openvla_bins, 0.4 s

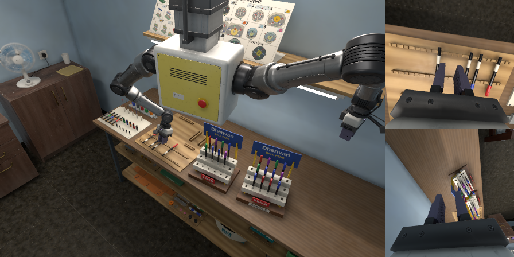R 607 23 974, 1 77 63, -74 43 -52, 24. L -194 79 1591, -22 89 39, -75 -41 52, 21. Base. Camera 1171, -1 -78 -63

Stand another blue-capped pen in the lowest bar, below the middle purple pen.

128 128 128 128 128 128 66 98 122 166 95 108 150 58 128 128 128
